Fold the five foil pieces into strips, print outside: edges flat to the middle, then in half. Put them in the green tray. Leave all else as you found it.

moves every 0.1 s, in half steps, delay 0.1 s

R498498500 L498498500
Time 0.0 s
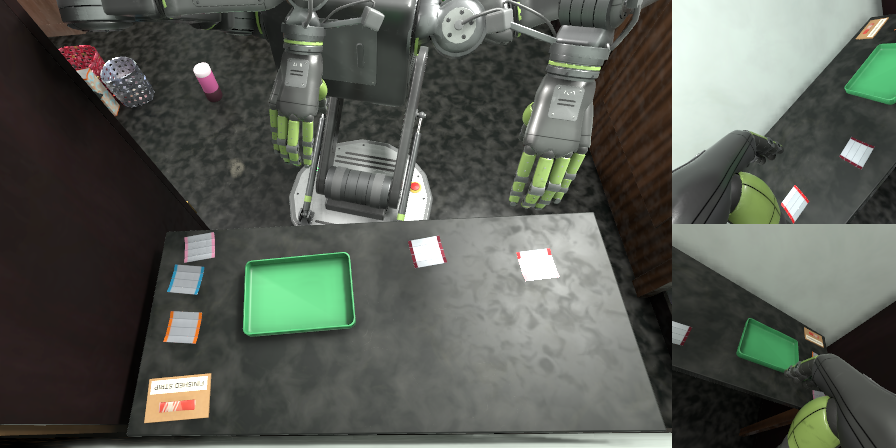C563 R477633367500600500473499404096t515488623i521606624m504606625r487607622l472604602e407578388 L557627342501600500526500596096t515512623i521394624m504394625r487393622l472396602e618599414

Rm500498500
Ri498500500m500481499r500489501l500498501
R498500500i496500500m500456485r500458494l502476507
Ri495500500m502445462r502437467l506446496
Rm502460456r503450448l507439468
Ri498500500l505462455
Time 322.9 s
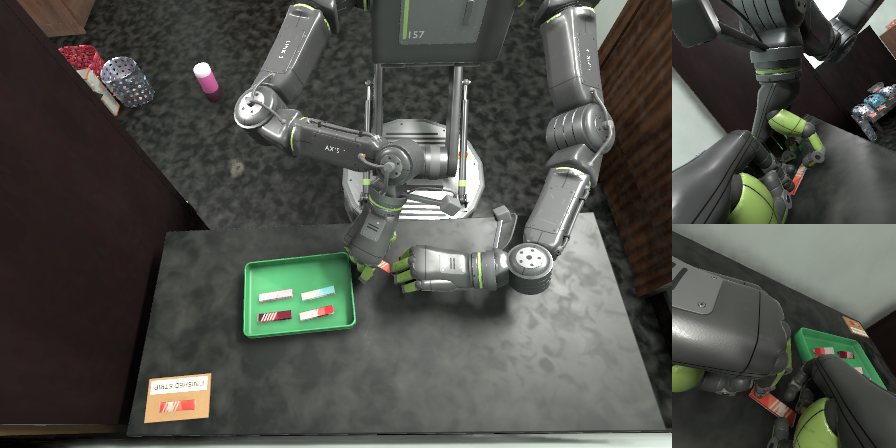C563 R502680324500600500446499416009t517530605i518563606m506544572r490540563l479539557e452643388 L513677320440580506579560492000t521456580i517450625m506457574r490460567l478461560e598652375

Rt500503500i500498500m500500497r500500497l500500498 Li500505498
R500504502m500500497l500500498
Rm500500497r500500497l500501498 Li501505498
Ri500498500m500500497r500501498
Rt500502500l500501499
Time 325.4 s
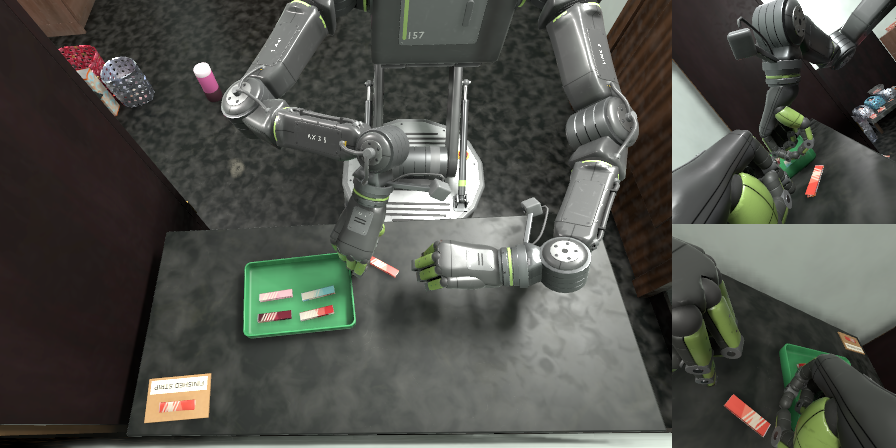C563 R497670323500600499454499411000t517538607i519553608m507544574r490540566l479539560e447638389 L521667317440580506580560492000t521456580i517453624m506457574r490460567l478461560e605647374

R520518508500514500500i498512499 L466524508
R522522508500516500500t500496499 L462528508
R516516506500512500500 L470522508
R508506504 L486510506
hold
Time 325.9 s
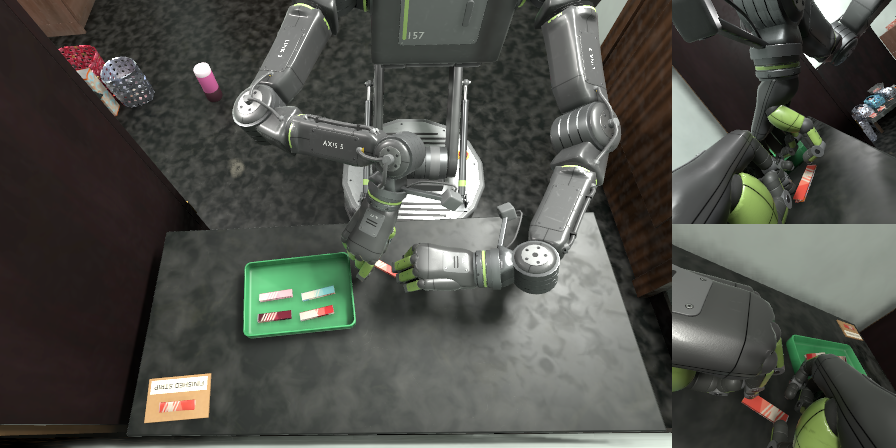C563 R501675324500600499445499416015t517526606i517568608m506544574r490540566l479539560e452641387 L513673319440580506580560492000t521456580i518453624m506457574r490460567l478461560e599650374

hold
R502500502 L500502504
R502508502 L498510504
R500512502t500502500i500499500 L498516506
R500512502t500504499i500496499m500500497r500501498l500500498 L498516506
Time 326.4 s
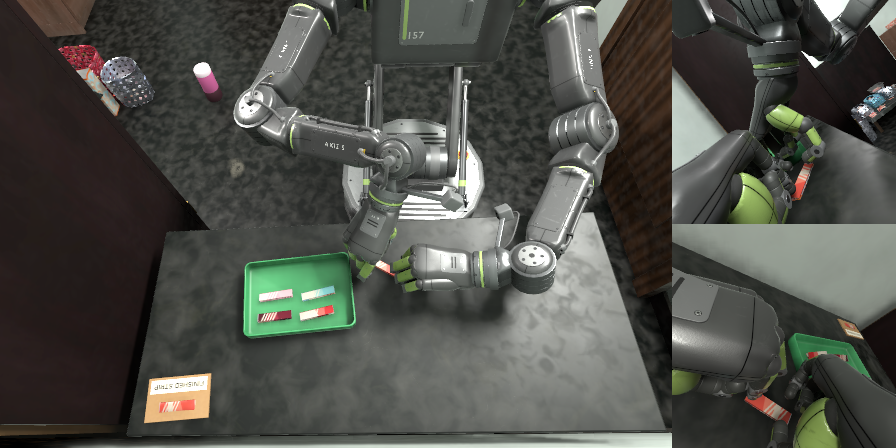C563 R502677324500600499445499416014t517526606i517568608m506544574r490540566l479539560e452642387 L512676319440580506580560492000t521456580i518453624m506457574r490460567l478461560e598651375

R500512502t500501500i500499500m499500500r500501500l501500500 L500512504
R500512502t500502499i500498499m500500499r500500499l500500499 L502512502
R500512500t500499500i500500501m500500502r500500501l500500501 L504514502
R500512500t500501499i500497499m500500499r500500499l500500499 Li499499500
R500508500t500500501i500499501m500500501r500500501l500500501
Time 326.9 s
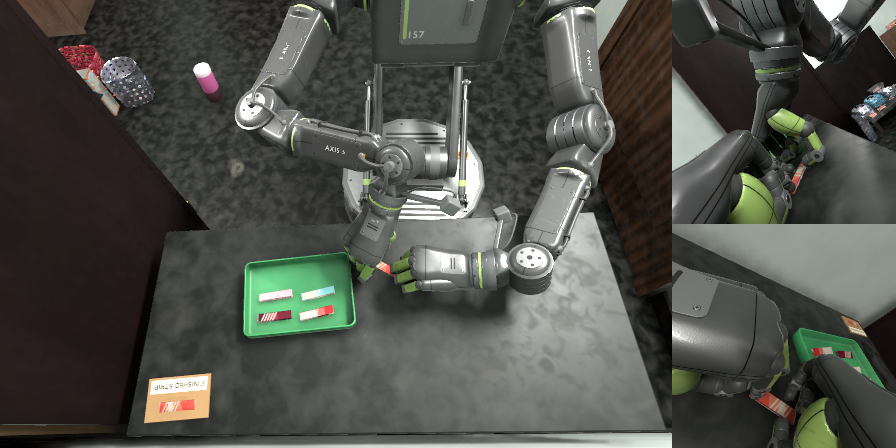C563 R502680324500600499445499416011t517529606i518565607m506543573r490540565l478539559e452643388 L513677320440580506579561492000t521456580i517451625m506457574r490460567l478461560e598652375

R500506502t500501500i500499500r500499500l501500500
Rt501504499i501497499m500500498r500500498l501501498 Li500499500
Rm500500497r500500497
Ri500497500m500500497r500500497l501500497
Rm500500497r500500497l500500498
R502500502t500501501i500498501m500500497r500500497l500500498
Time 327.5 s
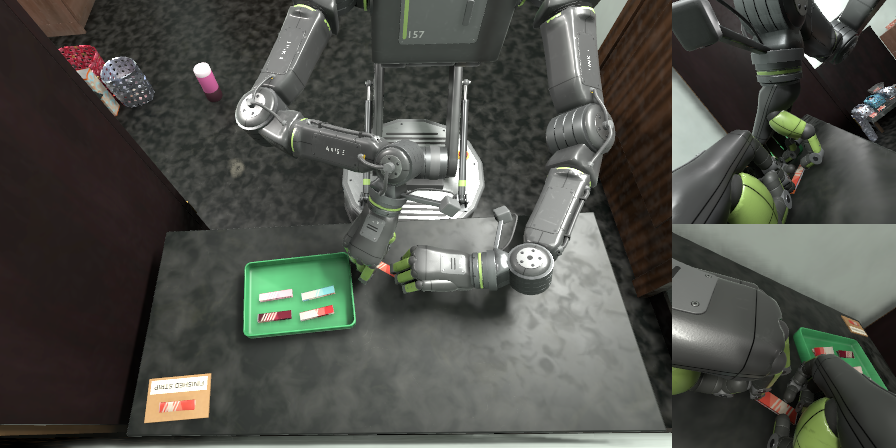C563 R502680324500600499445499416006t518532604i518562606m506543571r490540563l479540557e452644388 L513677320440580506579561492000t521456580i517451625m506457574r490460567l478461560e598652375

Rt500501500m500500497r500500497l500500498
R500498502t500502500i500497500m500500497r500500497l500501498
Rt500502500m500500497l500501498
Rt500502500i500497500r500501498l500501498
Rt500503500m500501498 Li499499500
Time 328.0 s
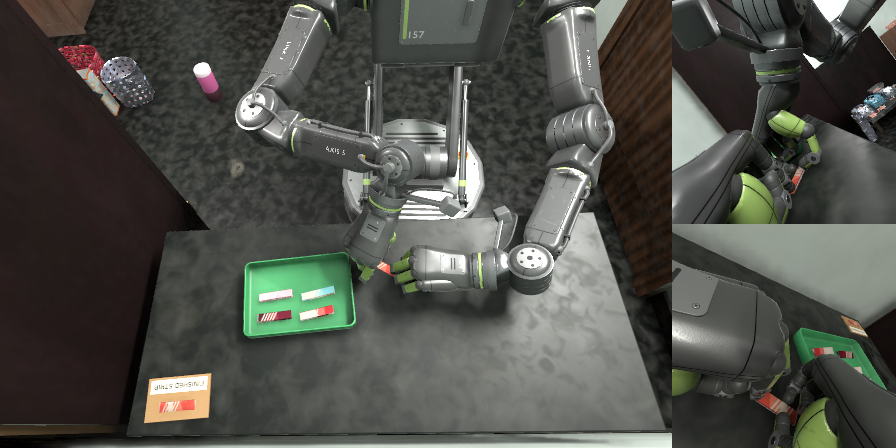C563 R502680324500600499445499416003t518534605i518560606m506543566r490540559l479541553e452644388 L513677320440580506579561492000t521456580i517452625m506457574r490460567l478461560e598652375

Rt500503499r500501499l500501499
R500498500i501496499r499501499 L500498502500500500500
Rr499502499
Rr500501500
Ri500497499m500500501
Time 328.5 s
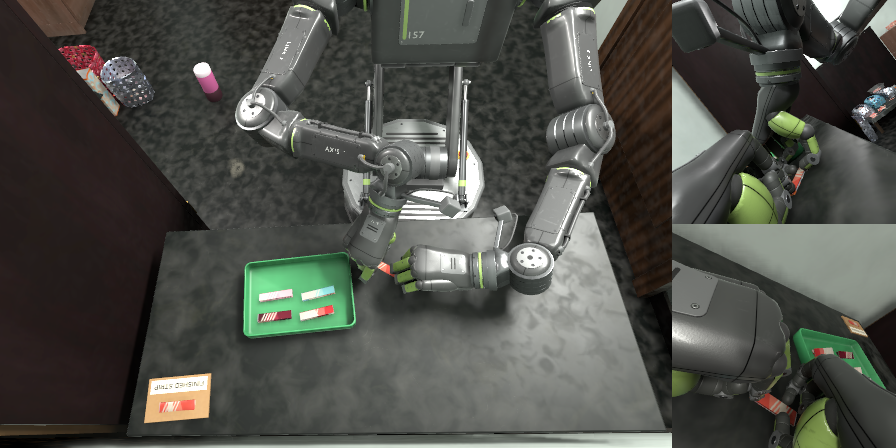C563 R502680324500600499445499416003t518534606i519559607m506544564r490542557l478542552e452644388 L513677320440579506579561492000t521456580i517453624m506457574r490460567l478461560e598652375

Rr500500501
L502502502
R502500504 L502508502500500498500i499497501
L500512502
L500512502i499498500
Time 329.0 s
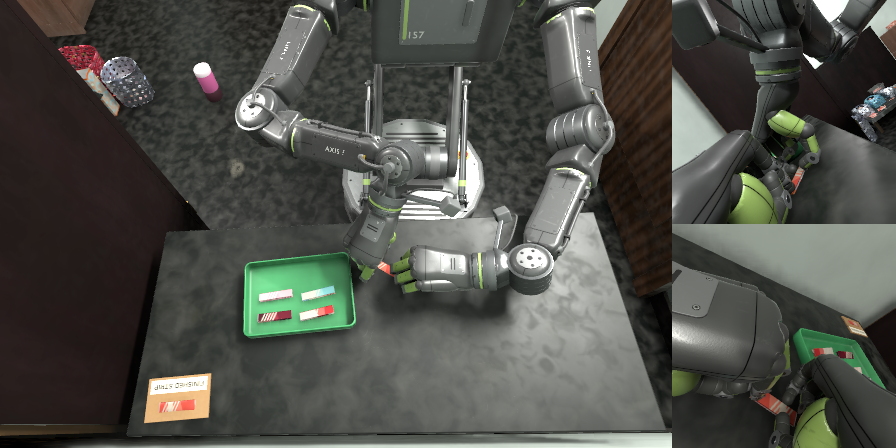C563 R502680324500600499445499416003t518534606i518559607m506544565r490542558l478542552e452644388 L513677320440580506579561492000t521456580i517451625m506457574r490460567l478461560e598652375

Li500500499
hold
Li499498500
L500508502
Rt500503499l501499501 L500496502i499497501
L500484500i499496501
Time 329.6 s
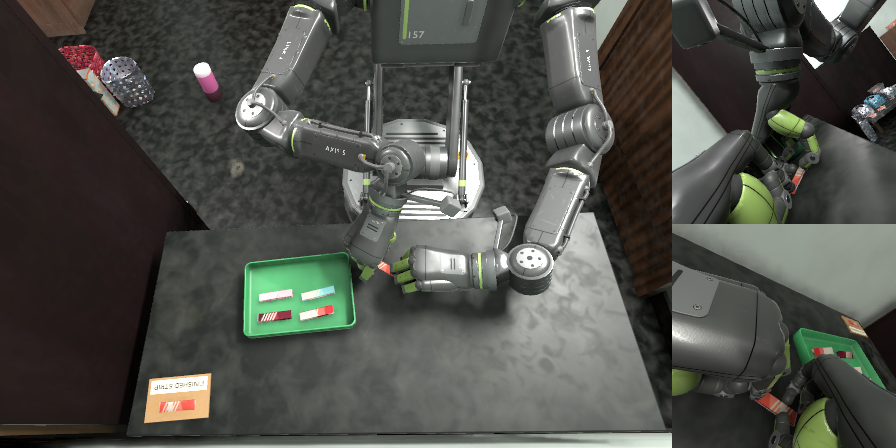C563 R502680324500600499445499416003t518535606i518559607m506544565r490542558l478542552e452644388 L513677320440580506579561492000t521456580i517452625m506457574r490460567l478461560e598652375

R502496502m500500501r500500501 L506476498i499497500
R500492502t500502499i500498499l500500501 L516470494i500500499
R500486502m500500502 L532468486i500501500
R500480502500502500500r500500501l500500501 L540466478i500498501
R500474502t500502500 L536470480i500499501
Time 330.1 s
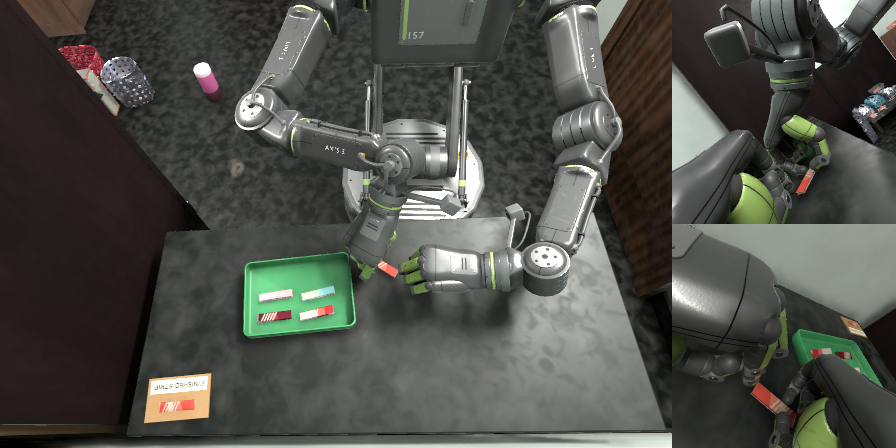C563 R502678324500600500445500416002t518535606i518559607m506544566r490542559l478541553e452643388 L517671317440580506580560492000t521456580i517453624m506457574r490460567l478461560e599649374

R500474502 L526478486
L514488494
R502494502
Rt500502499m500500501r500499501l500499501 Li500501500
hold
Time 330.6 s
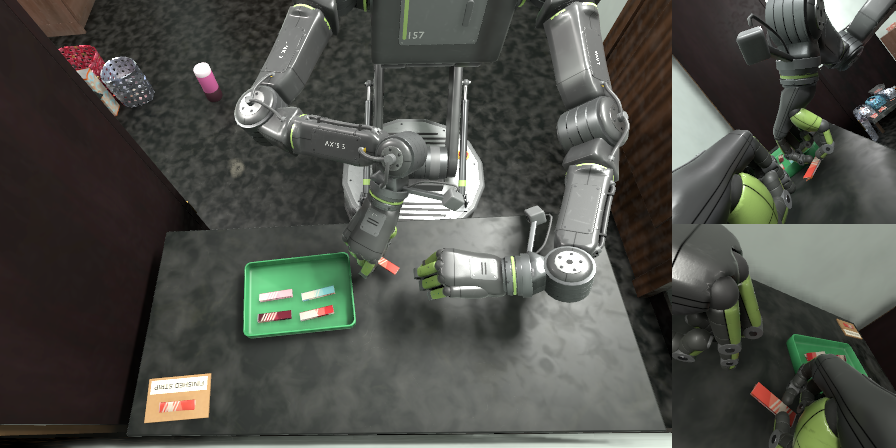C563 R502674324500600500445500417002t518535606i518559607m506544567r490542560l478541554e453641387 L522667314440580506580560492000t521456580i517452624m506457574r490460567l478461560e600645373

Li499500500
Li500499500
hold
L500498504
Li500498501
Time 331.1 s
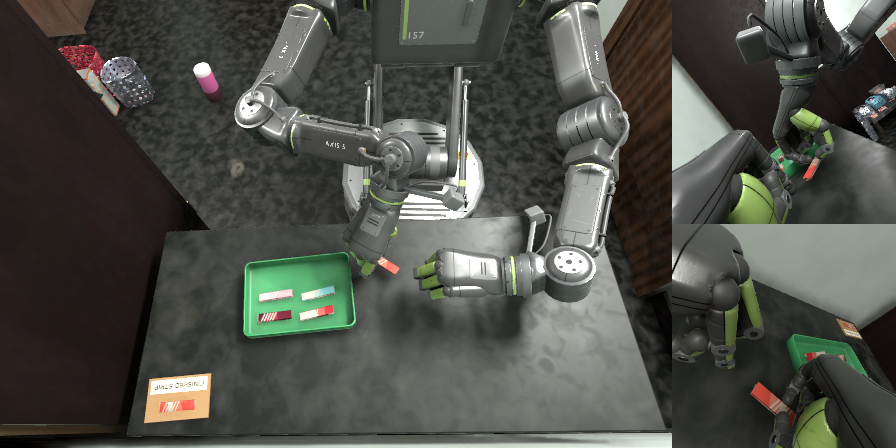C563 R502674324500600500445500417002t518535606i518559607m506544568r490541560l478540555e453641387 L522667314440580506580560492000t521456580i518454624m506457574r490460567l478461560e600645373

L500498502i500498501
hold
Li499499500
hold
hold
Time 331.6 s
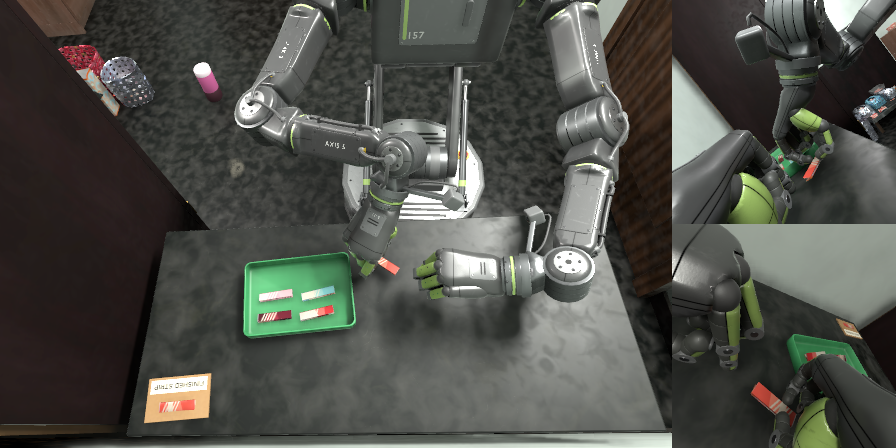C563 R502674324500600500445500417002t518535606i518559607m506544568r490541560l478540555e453641387 L522667314440580506580560492000t521456580i517453624m506457574r490460567l478461560e599646373

hold
Li500501500
hold
Li500500501
hold
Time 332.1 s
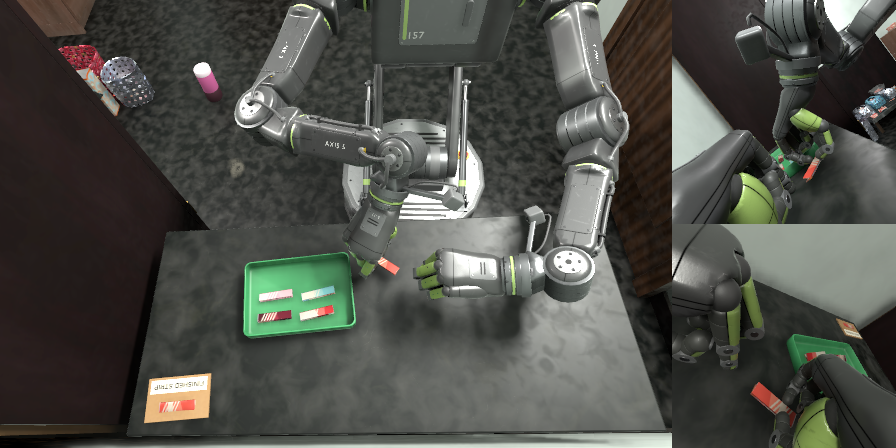C563 R502675324500600500445500417002t518535606i518559607m506544568r490541560l478540555e453641387 L522667314440580506580560492000t521456580i517453624m506457574r490460567l478461560e599646373

hold
R488478498500492500500 L502492508
R476460494498482500500 L502488514
R466460490496474500500 L504484518
R460476488498468500500m500499501 L504480520
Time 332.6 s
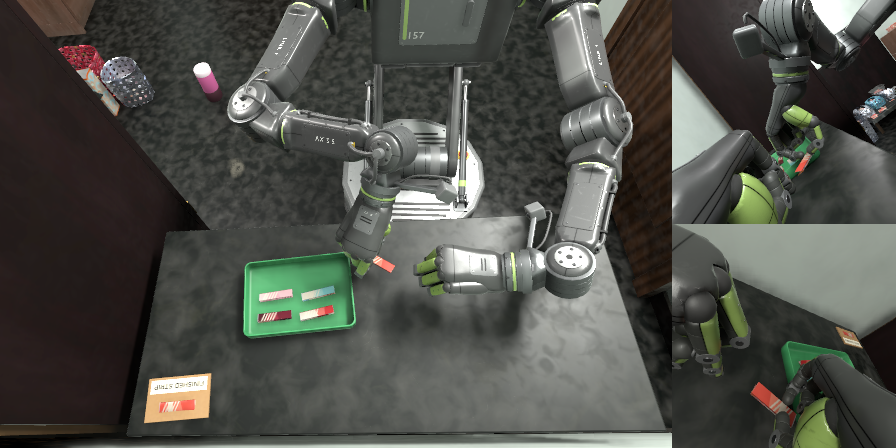C563 R498670323500600499452499412002t518535606i518559607m506544568r490541560l478540555e450639388 L522666315440580506580560492000t521456580i517453624m506457574r490460567l478461560e601646373

R456488488498468500500 L506478520
R456494486498468500500i500499500r500500501l501500501 L506478520e526496502
R456496486496466500500 L506480522
R456498486496466500500 L504478522
R458500488498468500500 L504480522
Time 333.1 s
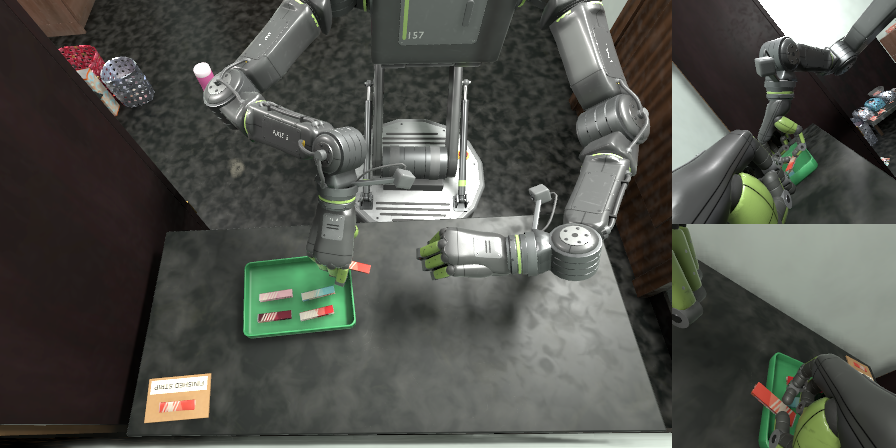C563 R486668319500600497482497402001t518535606i518559608m506543568r490541561l479540555e438638396 L523661321440580506580560492000t521456580i517453624m506457574r490460567l478461560e609647374

R456498486498468500500e470494526 L506478520
R456498486498466500500m500500501e472490524 L506480522
R456498486496466502500e476498524 L506478522
R458504486496466502500e484506518 L506480522
R460514488498470500500e488506514 L506480520
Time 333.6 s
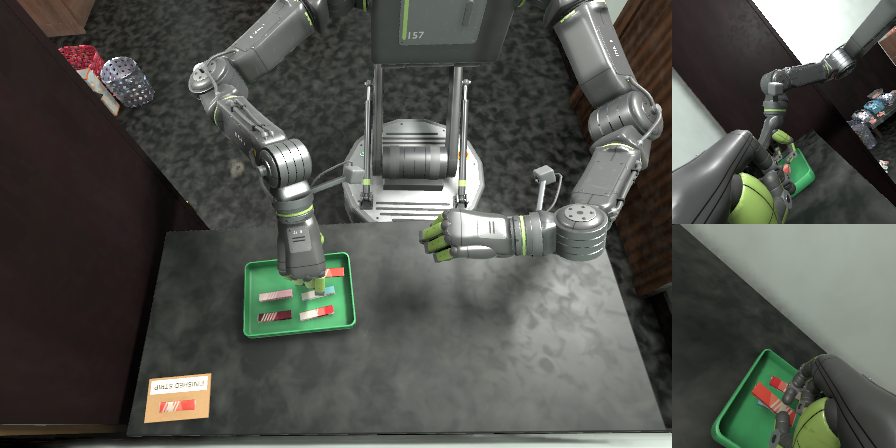C563 R474668315501600496513496401001t518535606i518559608m506543569r490541561l479540556e430637403 L524655326440580506580560492000t521456580i517453624m506457574r490460567l478461560e615647376

R474530492498480500500 L504484516
R490536498 L502486512
R500526502 L504492508
hold
L502498502
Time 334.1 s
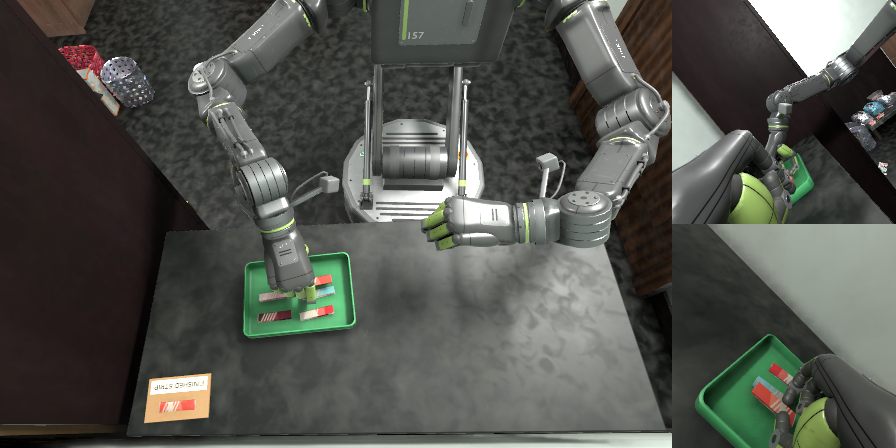C563 R469675313501600495525495403001t518535606i518559608m506543569r490541561l479540556e428640406 L525653329440580506580560492000t521456580i517453624m506457574r490460567l478461560e618646376

hold
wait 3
L502498500
hold
hold
hold
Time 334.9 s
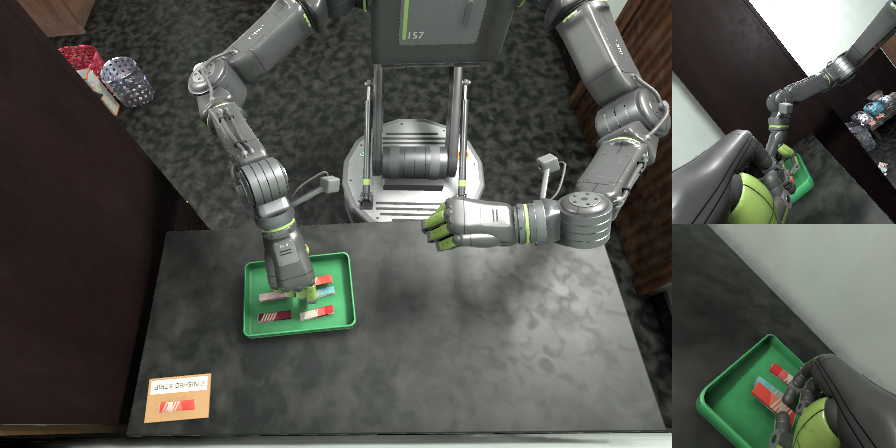C563 R470675313501600495525495403001t518535606i518559608m506543569r490541561l479540556e428640406 L525653328440580506580560492000t521456580i517453624m506457574r490460567l478461560e618646376

R502506502500492500500
R502512504500488500500
R502514502500492500500t500501499
R500510502
R502508502i500498499
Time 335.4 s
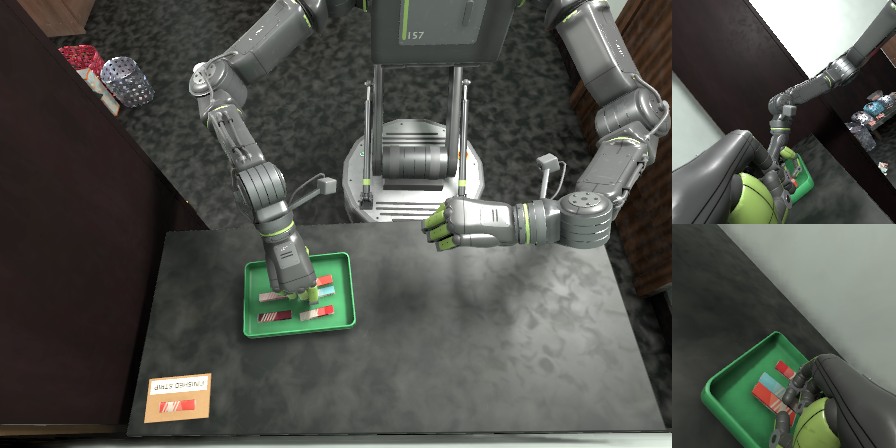C563 R470678313502600495530495405001t518535606i518559608m506543569r490541561l479540556e428641406 L525653329440580506580560492000t521456580i517453624m506457574r490460567l478461560e618646376

R502506502t500501500
R502504500t500501500i500499500
R502502498t500499500i500501500 L502498502
R502492498t500497501i499504500
R502478500t500495501i499506500
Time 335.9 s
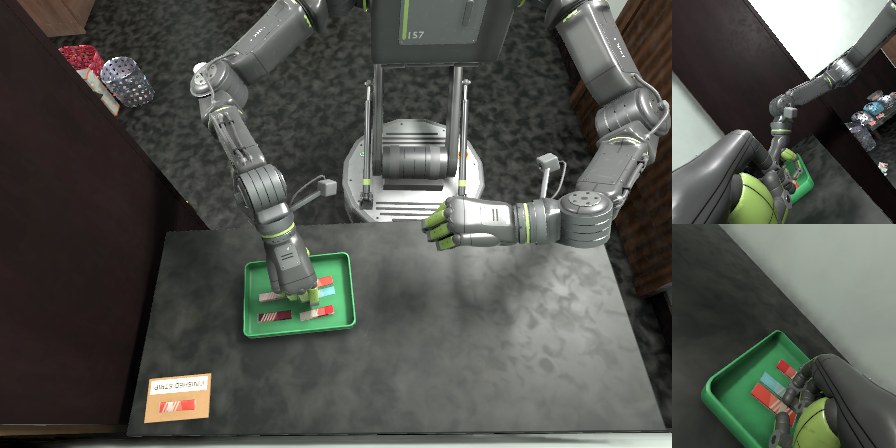C563 R470679313502600495530495405002t518535606i518559607m506543569r490541561l479540556e428642406 L525652329440580506580560492000t521456580i517453624m506457574r490460567l478461560e618646376

R502452502
R502436502t500497501
R502454502t500498500
Rt500499499
hold
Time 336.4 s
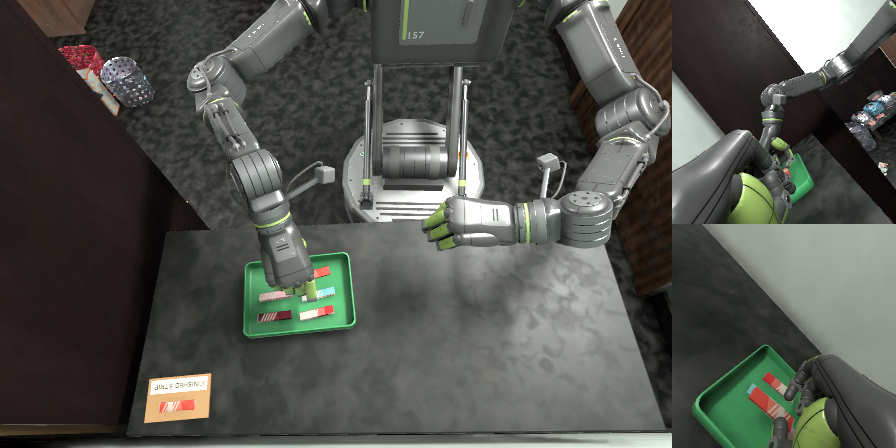C563 R470669313502600495530495405010t518529607i518565607m506543569r490541561l479540556e428638405 L525652329440580506579560492000t521456580i517453624m506457574r490460567l478461560e618646376

R500498502t500500499
Rt500500499
hold
hold
hold
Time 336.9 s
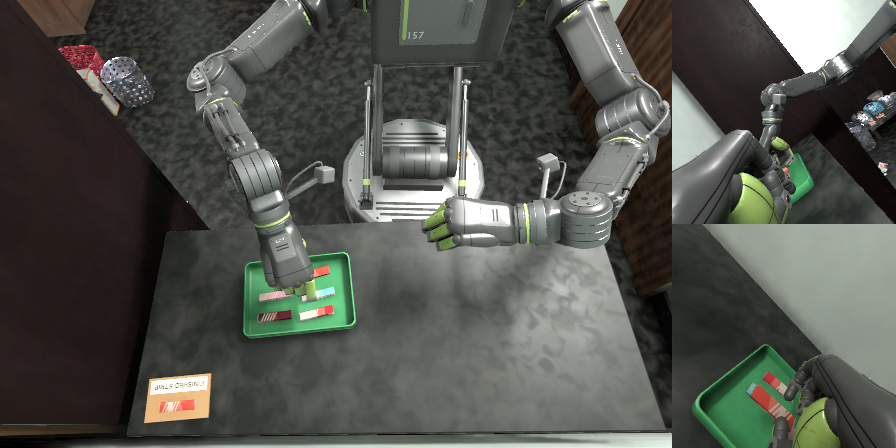C563 R470669313502600495530495405010t518529605i518565607m506543569r490541561l479540556e428638405 L525653329440580506580560492000t521456580i517453624m506457574r490460567l478461560e618646376

R502512500496502498500m500500505r500499505l500499504
R502526500492502498500t499501501i500499500m500500504r500499503l500499503
R502532502490502498500m500500501r500500501l500500501
R502530502490500498500t500501500
R502524502494500498500m500500498r500500498l500501498
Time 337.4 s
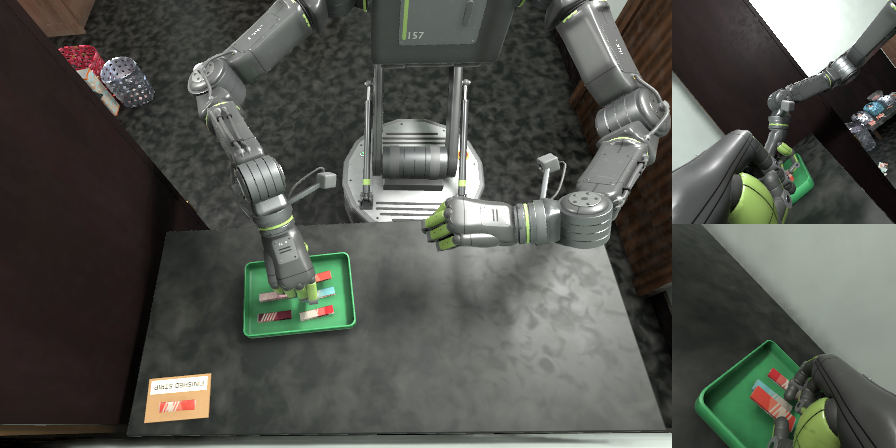C563 R470674313503599490529489405009t517530606i518564607m506543572r490540564l479539558e427641407 L525653329440580506580560492000t521456580i517453624m506457574r490460567l478461560e618646376

R502518502496500498500r500500499
R502512500r500500499
R502508500498500500500m500500499
R502506502498500500500t500501500i500499500
R502506502
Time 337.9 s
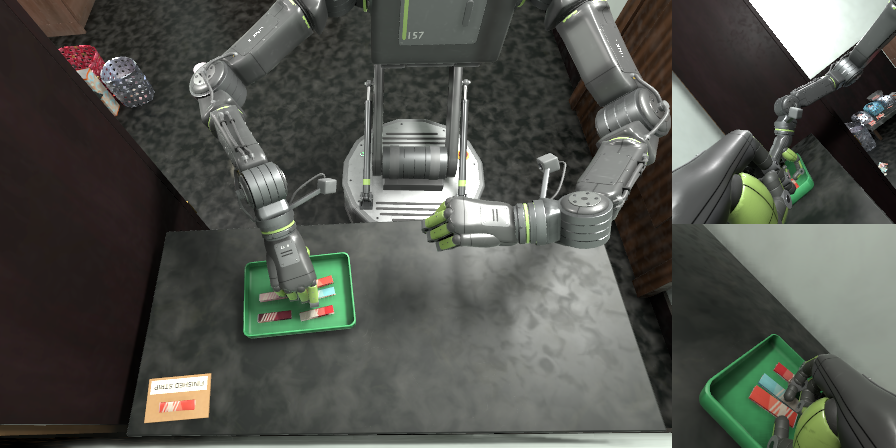C563 R470679312504599487529486405008t517531605i518564607m506543570r490540563l478540556e426644409 L525652329440580506580560492000t521456580i517453624m506457574r490460567l478461560e618646376

Ri500499500
Ri500499500
hold
Ri500499500
Rt500500501
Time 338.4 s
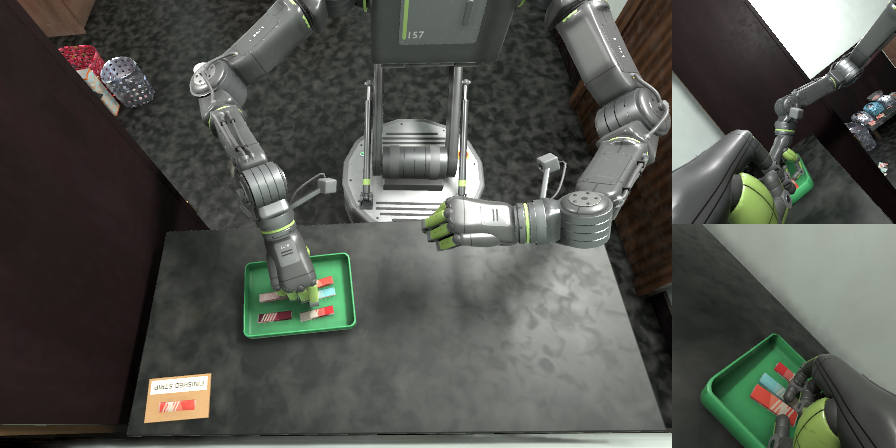C563 R470679312504599487529486405006t517532605i518563607m507543570r490540563l478540556e426644409 L525653329440580506580560492000t521456580i517453624m506457574r490460567l478461560e618646376

Ri500499500
Rt500501501 L498498500500500498500
Rt500500501m500500502r500500502l501499503 L480504496500494496500
L458510492500486494500
Rt500499502m500500502r500500502 L438518488500478490500
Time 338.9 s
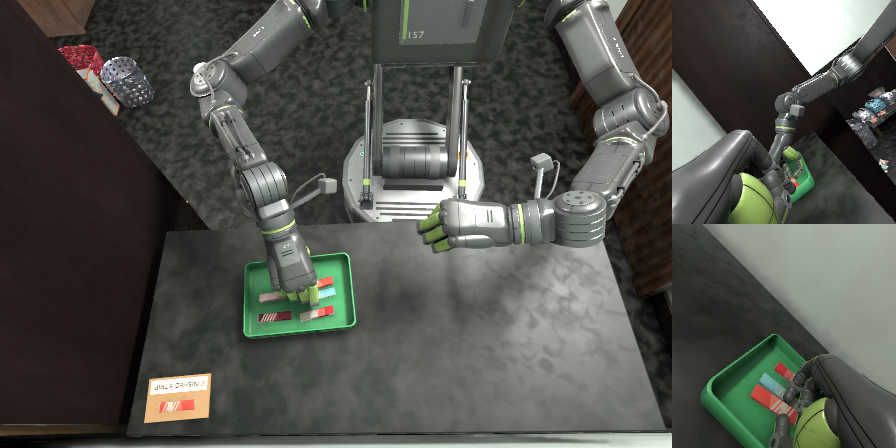C563 R470679312504599487529486405005t517533605i518562607m507543571r490540564l479539558e426644409 L522654328442581505581559495000t521456580i517453624m506457574r490460567l478461560e617646376

Rm500500502r500500502l500500501 L422522484502474488500e462480486
Rm500500502 L416524480502472488500
Rt501498502m500501502 L418522480500472488500
L418524480500472486500
Rt501498503 L418524480500470486500
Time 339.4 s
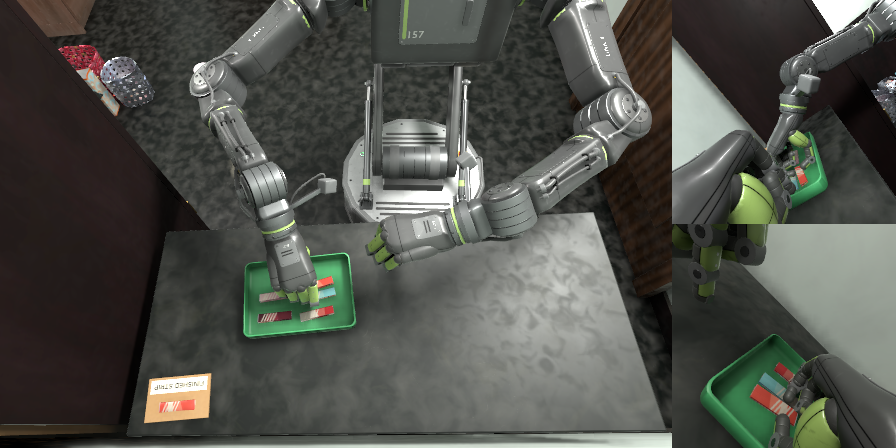C563 R470679312504599486529486405005t517533606i518562607m507543574r490540566l479539560e426644409 L501660323451587493586549515000t521456580i517453624m506457574r490460567l478461560e606641373

L416528480500470488500
Rt500497503 L424530480500474490500e420472498
L448534486500484494500e440484502
L474534492500492498500e464504504
L492522496
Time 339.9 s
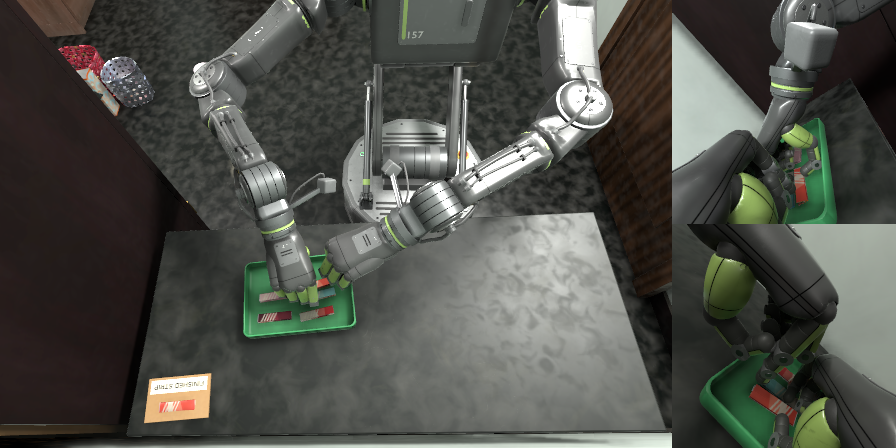C563 R470679312504599486529486405005t518533606i518562607m507544574r490540566l479539560e426644409 L483669318462591486585541533000t521456580i517453624m506457574r490460567l478461560e587634371

hold
Rt500497502
hold
R500506502t500493503i499503500 L502500500500498498500
R494504500502500498500t500492503 L498502498500488494500
R488502496504500494500i500503500 L492504498502480492500
